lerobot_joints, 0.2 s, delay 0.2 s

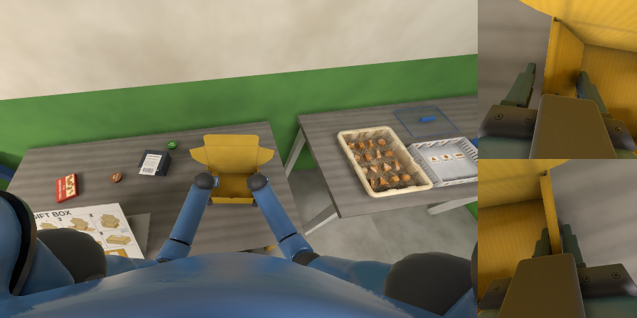R joints -27 2 84 -17 -66 26, 503 -66 804, 44 -8 -89, 6 -99 11, 19. L joints -12 -6 96 -12 -65 16, 490 171 821, 45 9 -89, 4 -100 -8, 64. Torso joints 756. Base. Camera 96 3 1668, 53 3 -85, 6 -100 0
{"right_j1.pos": -27.1, "right_j2.pos": 2.2, "right_j3.pos": 84.3, "right_j4.pos": -17.1, "right_j5.pos": -65.7, "right_j6.pos": 26.4, "right_grip.pos": 20, "left_j1.pos": -11.8, "left_j2.pos": -5.8, "left_j3.pos": 95.9, "left_j4.pos": -11.6, "left_j5.pos": -65.4, "left_j6.pos": 15.7, "left_grip.pos": 68, "t1.pos": 756.4, "forward.pos": 0.0, "left.pos": 0.0, "turn_left.pos": 0.0}

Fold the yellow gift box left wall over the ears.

{"right_j1.pos": -27.3, "right_j2.pos": 2.1, "right_j3.pos": 82.4, "right_j4.pos": -18.4, "right_j5.pos": -63.2, "right_j6.pos": 27.4, "right_grip.pos": 18, "left_j1.pos": -10.9, "left_j2.pos": -5.5, "left_j3.pos": 94.2, "left_j4.pos": -13.7, "left_j5.pos": -64.7, "left_j6.pos": 14.7, "left_grip.pos": 12, "t1.pos": 755.6, "forward.pos": 0.0, "left.pos": 0.0, "turn_left.pos": 0.0}
